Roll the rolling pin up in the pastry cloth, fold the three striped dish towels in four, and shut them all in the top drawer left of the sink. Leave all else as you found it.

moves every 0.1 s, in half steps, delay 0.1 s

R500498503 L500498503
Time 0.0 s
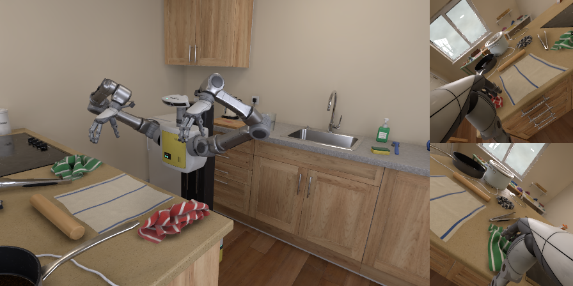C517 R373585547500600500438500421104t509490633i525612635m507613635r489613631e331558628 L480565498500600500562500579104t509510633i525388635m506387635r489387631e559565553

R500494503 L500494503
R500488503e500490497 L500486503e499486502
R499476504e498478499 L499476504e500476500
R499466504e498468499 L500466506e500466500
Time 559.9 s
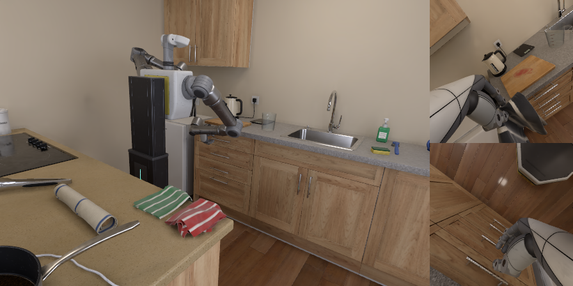C517 R503635743560521577487598483022t515532635i525569635m506570635r489570631e537592655 L457552781500600500438500422000t517458633i525443635m506443635r489448632e353481763

R500522497e502534504 L501522496t501489496e501534498
L500508497t501489496
Lt501489496
Lt501489496
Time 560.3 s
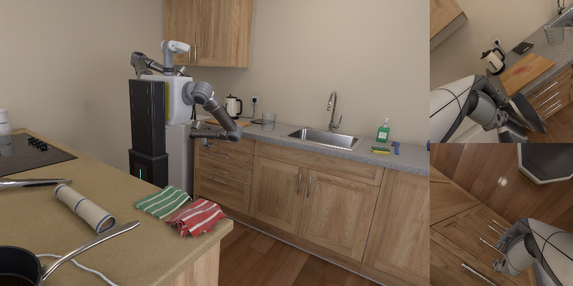C517 R503641743560521577487598483022t515532635i525569635m506570635r489570631e537599656 L457557781500600500438500422000t517458633i525443635m506443635r489448632e353488762

Lt501489496
Lt501489496
Lt501489496
Lt501489496
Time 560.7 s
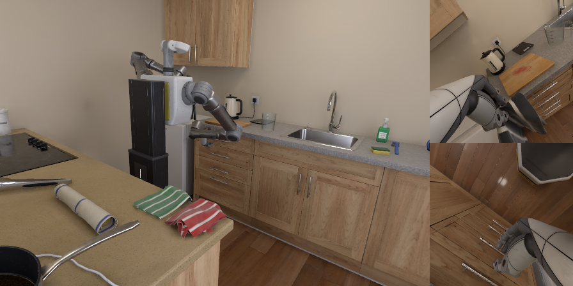C517 R503640743560521577487598483022t515532635i525569635m506570635r489570631e537599656 L457557781500600500438500422000t517458633i525443635m506443635r489448632e353488762

Lt501489496
Lt501489496
Lt501489496
Lt501489496
Lt501489496
Lt501489496
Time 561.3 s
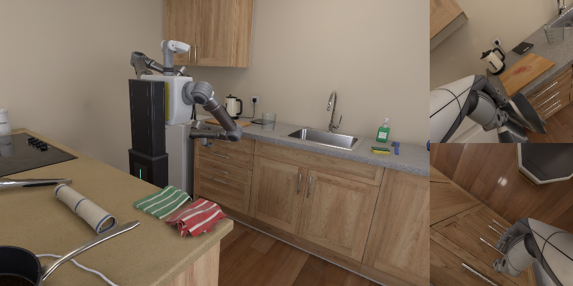C517 R503640743560521577487598483022t515532635i525569635m506570635r489570631e537599656 L457557781500600500438500422000t517458633i525443635m506443635r489448632e353488762

Lt501489496
Lt501489496
Lt501489496
Lt501489496
Lt501489496
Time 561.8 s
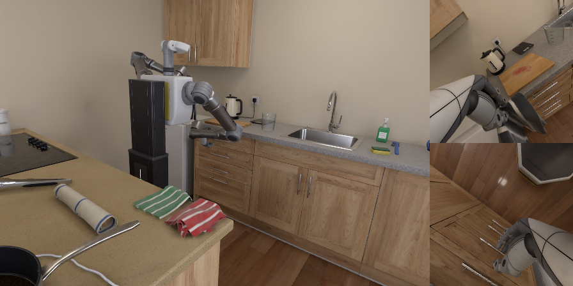C517 R503641743560521577487598483022t515532635i525569635m506570635r489570631e537599656 L457557781500600500438500422000t517458633i525443635m506443635r489448632e353488762

Lt501489496
R503502505t500498500i500502500m500502500r500502500 Lt501489496
R509508529503500497500t499495500i500505500m500505500r500506500 Lt501489496
R515514550505500497500t499492500i500508500m500508500r500509500 Lt501489496
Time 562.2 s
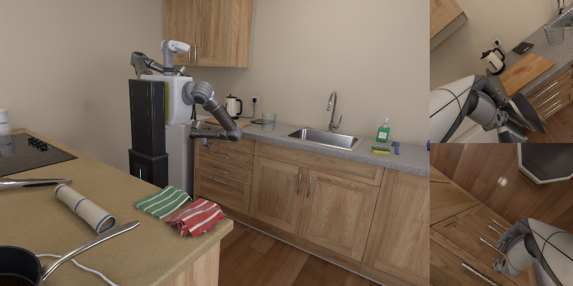C517 R503641744560521577487598483023t515531635i525570635m506570635r489570631e537599656 L457557781500600500438500422000t517458633i525443635m506443635r489448632e353488762

R518518558505500497500 Lt501489496
R523516559505500497500 Lt501489496
R524512558505500497500 Lt501489496
R530512555505500497500 Lt501489496
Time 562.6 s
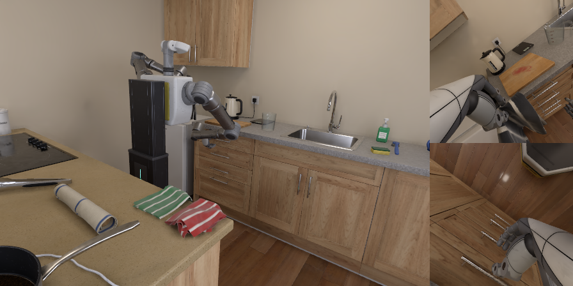C517 R507644756561516577490599487038t514524634i525578635m506578635r488579631e534597662 L457557781500600500438500422000t517458633i525443635m506443635r489448632e353488762

R531510553504498498500 Lt501489496
R534508553504498498500 Lt501489496
R536506553504498498500 Lt501489496
R538506554 Lt501489496
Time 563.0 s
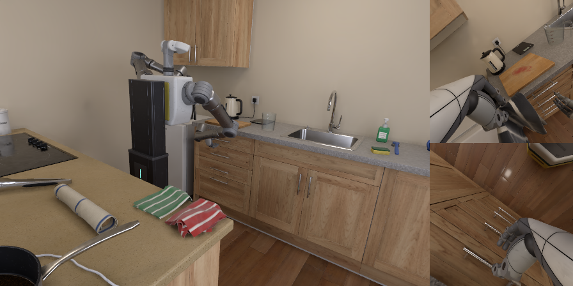C517 R514647768562512578492599490038t514524634i525578635m506578635r489579631e531595667 L457557781500600500438500422000t517458633i525443635m506443635r489448632e353488762

R541506551501498498500 Lt501489496
R534504543 Lt501489496
R520500523500500500500 Lt501489496
Lt501489496
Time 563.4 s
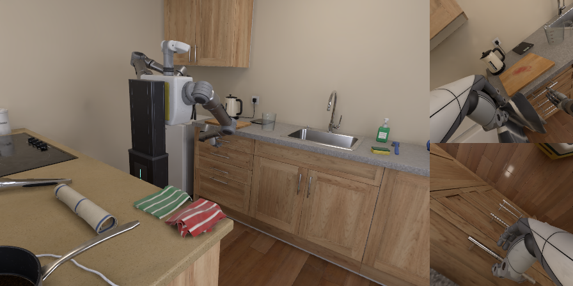C517 R522648779561510578494599492038t514524634i525578635m506578635r489579631e528592672 L457557781500600500438500422000t517458633i525443635m506443635r489448632e353488762

Lt501489496
Lt501489496
R501498498 Lt501489496
R505500504 Lt501489496
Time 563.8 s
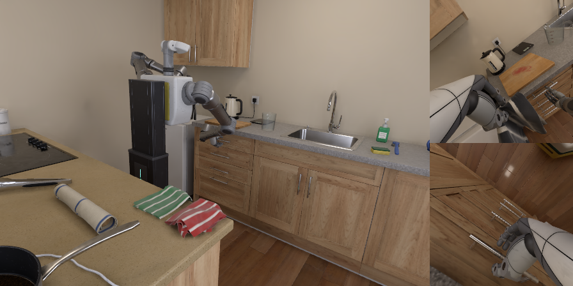C517 R523648780562510578494599492038t514524634i525578635m506578635r489579631e528592673 L457557781500600500438500422000t517458633i525443635m506443635r489448632e353488762

R508500509 Lt501489496
R512500510 Lt501489496
R509498508 Lt501489496
R505498504 Lt501489496
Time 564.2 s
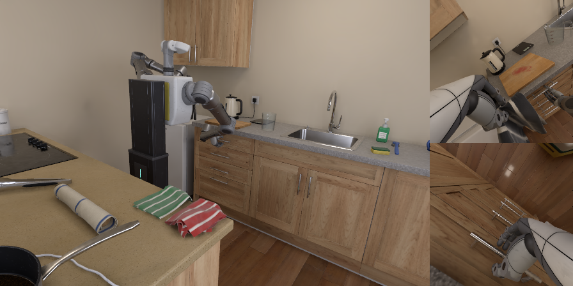C517 R524649782562510578494599492038t514524634i525578635m506578635r489579631e527591674 L457557781500600500438500422000t517458633i525443635m506443635r489448632e353488762

Lt501489496
Lt501489496
Lt501489496
Lt501489496
Lt501489496
Lt501489496
Rt501505500i500496500m500496500r500496500 Lt501489496
Rt501507500i500495500m500495500r500495500 Lt501489496
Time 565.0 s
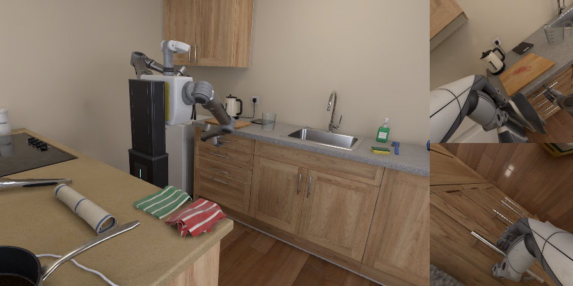C517 R525649783562510578494599492038t514524634i525578635m506578635r489579631e527591674 L457557781500600500438500422000t517458633i525443635m506443635r489448632e353488762

Ri500495500m500495500r500495500 Lt501489496
Rt501505500i500495500m500495500r500495500 Lt501489496
Rt501504500i500495500m500495500r500495500 Lt501489496
Rt501504500i500495500m500495500r500495500 Lt501489496
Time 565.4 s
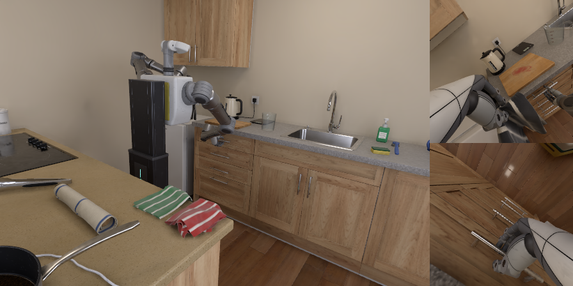C517 R525649783562510578494599492023t515531635i525571635m506571636r489572631e527591674 L457557781500600500438500422000t517458633i525443635m506443635r489448632e353488762

Rt501505500i500495500m500494500r500495500 Lt501489496
Rt501505500i500495500m500494500r500495500 Lt501489496
Rt501505500i500495500m500494500r500495500 Lt501489496
Rt501505500i500494500m500494500r500494500 Lt501489496
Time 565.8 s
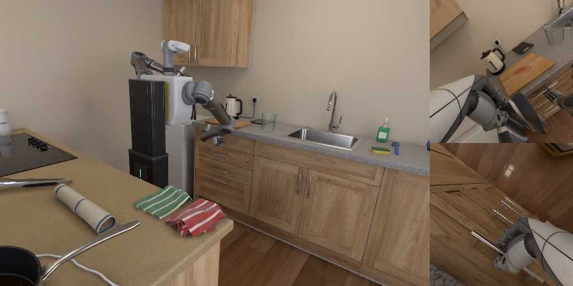C517 R525649783562510578494599492011t516537635i525564636m506564636r489565632e527591674 L457557781500600500438500422000t517458633i525443635m506443635r489448632e353488762

Rt501505500i500494500m500494500r500494500 Lt501489496
Rt501505500i500494500m500494500r500499500 Lt501489496
Rt501505500i500499499r500500499 Lt501489496
Rt501506498i499494498m500498499r500497499 Lt501489496
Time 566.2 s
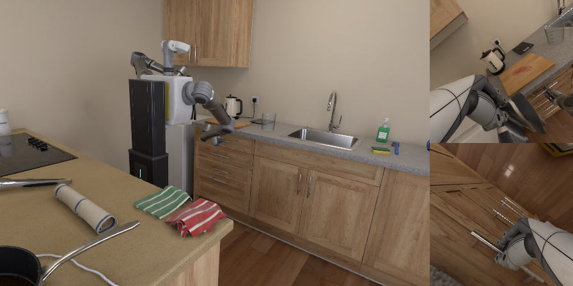C517 R525649783562510578494599492000t517542635i526560637m506557636r489562632e527591674 L457557781500600500438500422000t517458633i525443635m506443635r489448632e353488762

Rt502519492i497487495m500495497r500496498 Lt501489496
Rt503530484i496480491m499491494r500494498 Lt501489496
Rt504532483i496479490m499491494r500494498 Lt501489496
Rt503530484i494480490m499491495 Lt501489496
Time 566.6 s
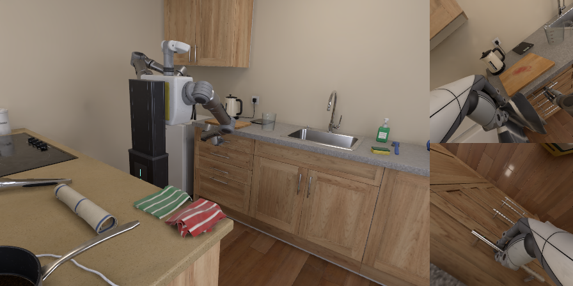C517 R525649784562510578494599492000t518547633i529557635m506554634r488559631e527591674 L457558781500600500438500422000t517458633i525443635m506443635r489448632e353488762

Rt503528486 Lt501489496
Rt503528485i498480491m500493497 Lt501489496
Rt503529485 Lt501489496
Rt503529485 Lt501489496
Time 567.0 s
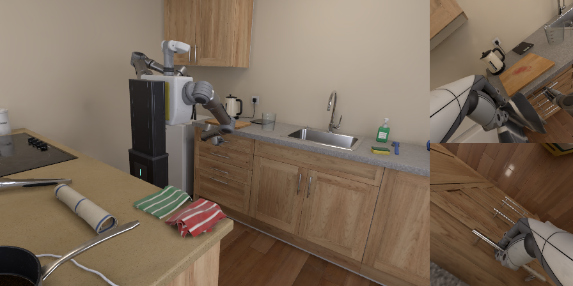C517 R525649784562510578494599492000t518548632i525557635m505553634r488558631e527591675 L457557781500600500438500422000t517458633i525443635m506443635r489448632e353488762

Rt503529485i495481491 Lt501489496
R493500486t503528485 Lt501489496
R489500480t503528485 Lt501489496
R484500476t503529485 Lt501489496
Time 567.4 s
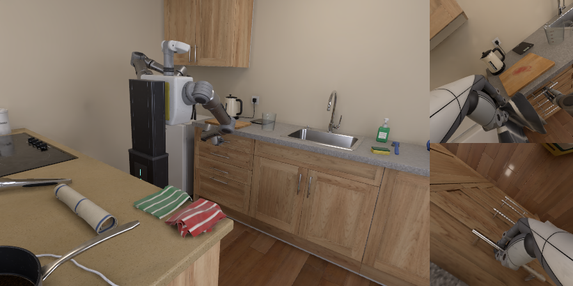C517 R525649784562510578494600492000t518548632i526557635m506553634r488558631e527591675 L457558781500600500438500422000t517458633i525443635m506443635r489448632e353488762

R482500472t503529485 L500496494t501489496
R484500473t503529485 Lt501489496
R484500476t503529485 Lt501489496
R487500478t503528485 Lt501489496
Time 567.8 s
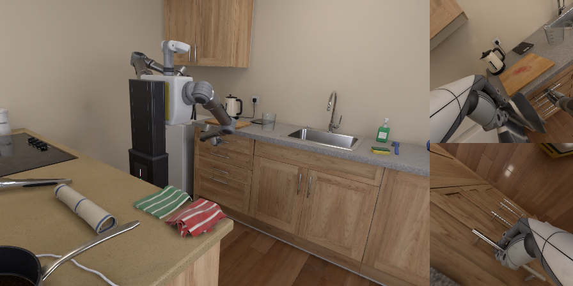C517 R522649780561510578494599492000t518549632i526557635m506552634r488558631e528592673 L457557781500600500438500422000t517458633i525443635m506443635r489448632e353488762

R489500480t503528485 Lt501489496
R492500485t503528485 Lt501489496
Rt503528485 Lt501489496
Rt503528485 Lt501489496
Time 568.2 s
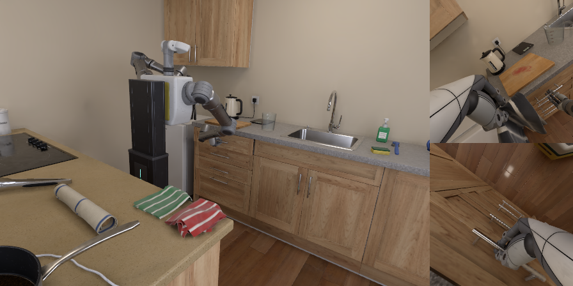C517 R521649778562510578494599492000t518549632i526557635m506552633r488557631e529593671 L457557781500600500438500422000t517458633i525443635m506443635r489448632e353488762

Rt503528485 Lt501489496
Rt503528485r500498500 Lt501489496
Rt503528485 Lt501489496
Rt503528485 Lt501489496
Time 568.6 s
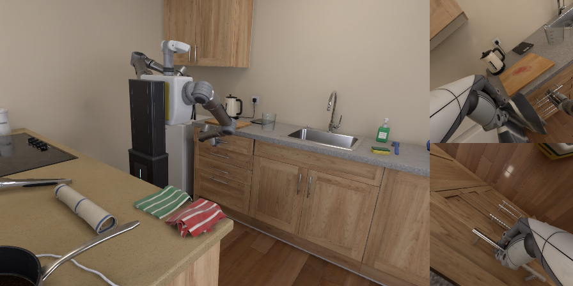C517 R521649778562510578494599492000t518549632i526557635m506552633r488557631e528593671 L457557781500600500438500422000t517458633i525443635m506443635r489448632e353488762

Rt503528485r501497499 Lt501489496
Rt503528485 Lt501489496
Rt503528485 Lt501489496
Rt503529485 Lt501489496
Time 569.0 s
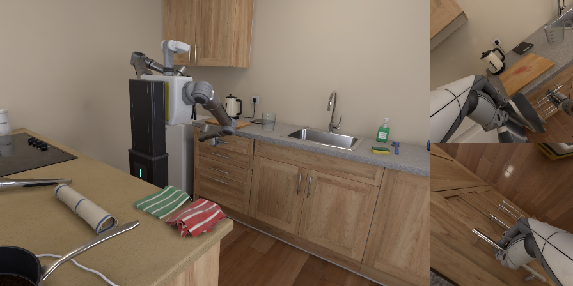C517 R521649778562510578494599492000t518549632i526557635m506552633r489556631e529593671 L457557781500600500438500422000t517458633i525443635m506443635r489448632e353488762

Rt503529485 Lt501489496
Rt503529485i495480491 Lt501489496
Rt503528485 Lt501489496
Rt503528485 Lt501489496
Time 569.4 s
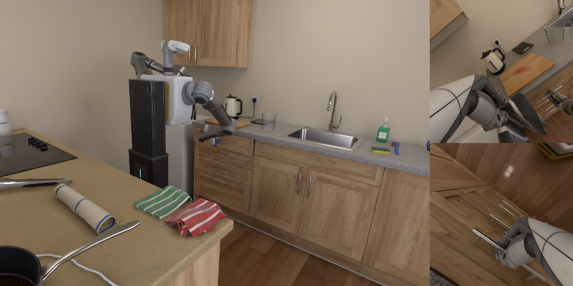C517 R521649778562510578494599492000t518549632i524558636m506552633r489556631e529593671 L457557781500600500438500422000t517458633i525443635m506443635r489448632e353488762

Rt503528485i497479490r499498500 Lt501489496
Rt503528485 Lt501489496
Rt503528485 Lt501489496
Rt503528485r500497499 Lt501489496
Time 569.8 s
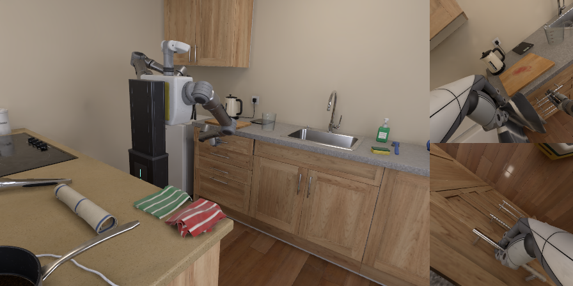C517 R521649778562510578494599492000t518549632i524558636m506551633r488556632e529593671 L457557781500600500438500422000t517458633i525443635m506443635r489448632e353488762

Rt503528485 Lt501489496
Rt503528485 Lt501489496
Rt503528485 Lt501489496
Rt503528485 Lt501489496
Rt503528485 Lt501489496
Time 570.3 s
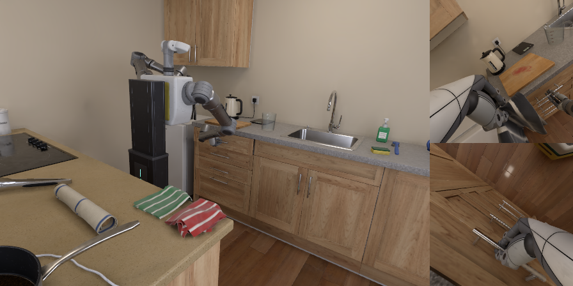C517 R521649778562510578494599492000t518549632i524558636m506551633r488556632e529593671 L457557781500600500438500422000t517458633i525443635m506443635r489448632e353488762

Rt503528485 Lt501489496
Rt503528485 Lt501489496
Rt503528485 Lt501489496
Rt503528485 Lt501489496
R494500489t503528485 Lt501489496
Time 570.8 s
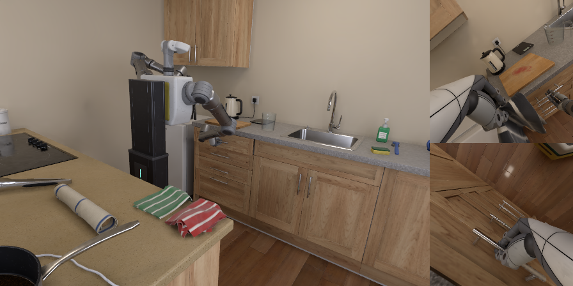C517 R521649778562510578494599492000t518549632i524558636m506551633r488556631e529593671 L457557781500600500438500422000t517458633i525443635m506443635r489448632e353488762

R484500476t503528485 Lt501489496
R475500462t503528485 Lt501489496
R467500456t503528485 Lt501489496
R467500456t503528485 Lt501489496
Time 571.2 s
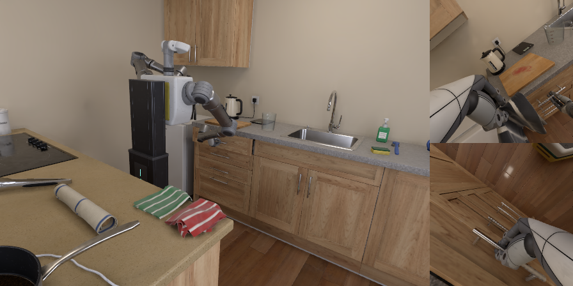C517 R517649773561510578494599492000t518549632i524558636m506551633r488556632e529594670 L457557781500600500438500422000t517458633i525443635m506443635r489448632e353488762

R468500457t503528485 Lt501489496
R468500457t503528485 Lt501489496
R468500457t503528485 Lt501489496
R468500457t503528485 Lt501489496
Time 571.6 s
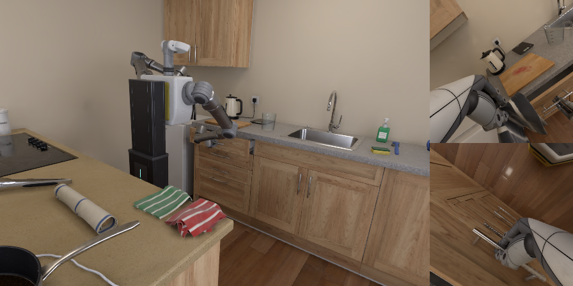C517 R511649765561510578494599492000t518549632i524558636m506551633r488556632e530597666 L457557781500600500438500422000t517458633i525443635m506443635r489448632e353488762

R468500457t503528485 Lt501489496
R468500457t503528485 Lt501489496
R467500458t503528485 Lt501489496
R467500458t503528485 Lt501489496
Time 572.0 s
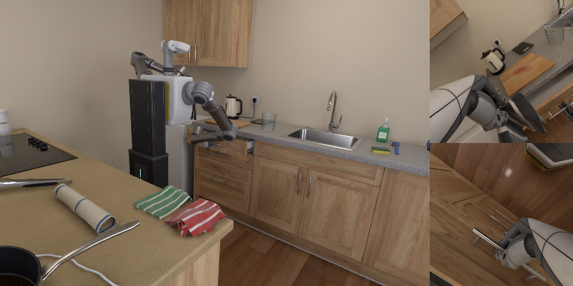C517 R505649757561510578494599492000t518549632i524558636m506551633r488556632e530600662 L457557781500600500438500422000t517458633i525443635m506443635r489448632e353488762

R467500458t503528485 Lt501489496
R466500457t503528485 Lt501489496
R466500457t503528485 Lt501489496
R466500457t503528485 Lt501489496
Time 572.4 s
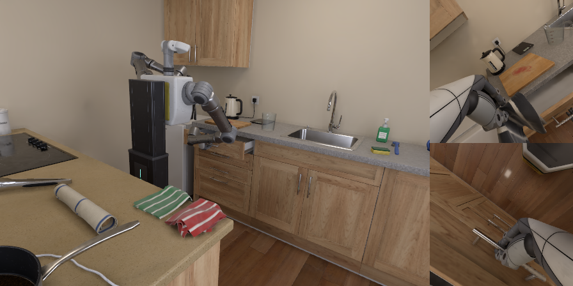C517 R499649749562510578494599492000t518549632i524558636m506551633r488556632e529603659 L457557781500600500438500422000t517458633i525443635m506443635r489448632e353488762

R466500457t503528485 Lt501489496
R467500458t503528485 Lt501489496
R466500457t503528485 Lt501489496
R466500457t503528485 Lt501489496
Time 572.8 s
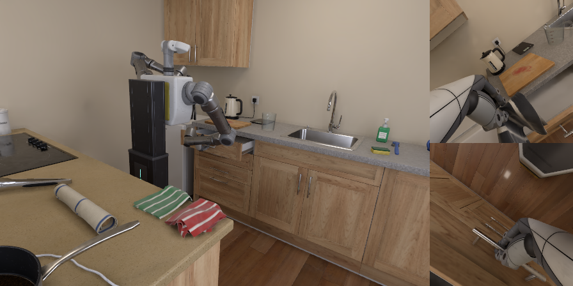C517 R493649742561510578494599492000t518549632i524558636m506551633r488556632e527606656 L457557781500600500438500422000t517458633i525443635m506443635r489448632e353488762

R466500457t503528485 Lt501489496
R467500458t503528485 Lt501489496
R467500458t503528485e488510492 Lt501489496
R464500459t503528485 Lt501489496
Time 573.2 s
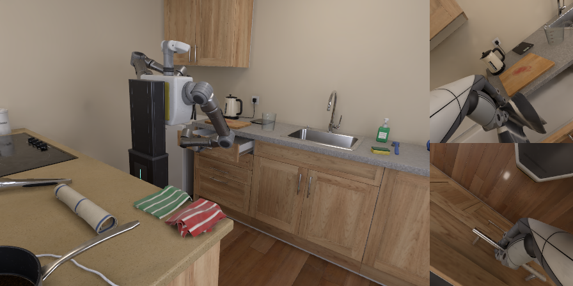C517 R487649734561510578494599492000t518549632i524558636m506551633r488556632e524609652 L457557781500600500438500422000t517458633i525443635m506443635r489448632e353488762

R464500459t503528485 Lt501489496
R466500457t503528485 Lt501489496
R466500457t503528485 Lt501489496
R469500463t503528485 Lt501489496
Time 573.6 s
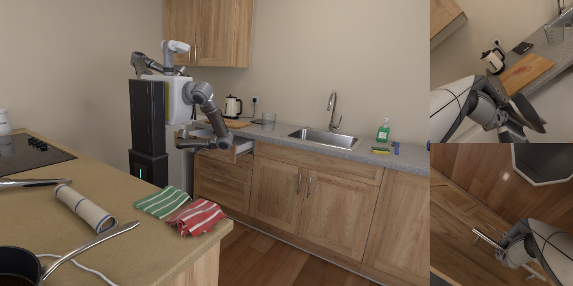C517 R481649726561510578494599492000t518549632i524558636m506551633r488555631e522612650 L457557781500600500438500422000t517458633i525443635m506443635r489448632e353488762

R480500477t503528485 Lt501489496
Rt503528485 Lt501489496
Rt503527485r500499500 Lt501489496
Rt503527485 Lt501489496
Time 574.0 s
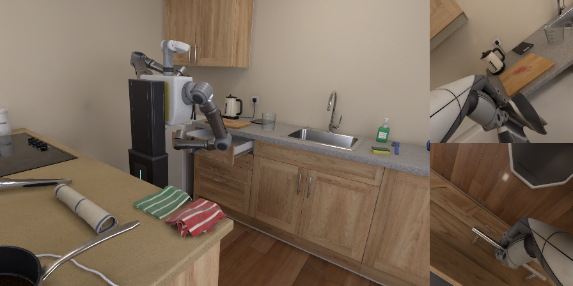C517 R478649722561510578494599492000t519550632i524558636m506550633r488554631e520613649 L457557781500600500438500422000t517458633i525443635m506443635r489448632e353488762

Rt503527485 Lt501489496
Rt503527485 Lt501489496
Rt503527485r500499500 Lt501489496
Rt503527485 Lt501489496
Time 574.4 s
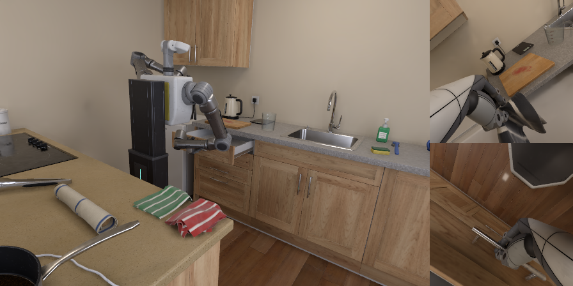C517 R478649722561510578494599492000t519550632i524558636m506550633r488554631e520613649 L457557781500600500438500422000t517458633i525443635m506443635r489448632e353488763

Rt503527486 Lt501489496
Rt503527486r500498500 Lt501489496
Rt503527485 Lt501489496
Rt503527485 Lt501489496
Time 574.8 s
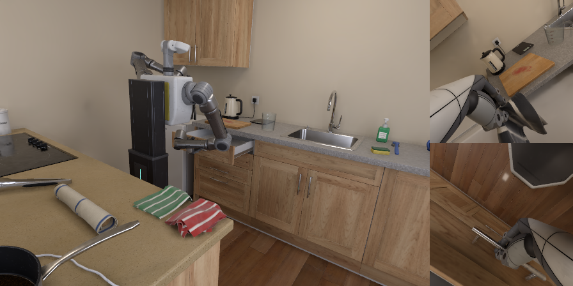C517 R478649722562510578494599492000t519550632i524558636m506550633r488554632e520613649 L457557781500600500438500422000t517458633i525443635m506443635r489448632e353488763

Rt503527485r500497499 Lt501489496
Rt503527485 Lt501489496
Rt503527485 Lt501489496
Rt503527486 Lt501489496
Rt503527486 Lt501489496
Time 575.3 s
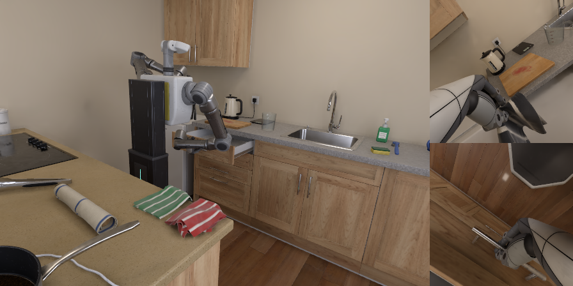C517 R478649722562510578494599492000t519550632i524558636m506550633r488553632e520614649 L457557781500600500438500422000t517458633i525443635m506443635r489448632e353488763

Rt503527485 Lt501489496
Rt503527485 Lt501489496
Rt503527485 Lt501489496
Rt503527485 Lt501489496
Rt503527485 Lt501489496
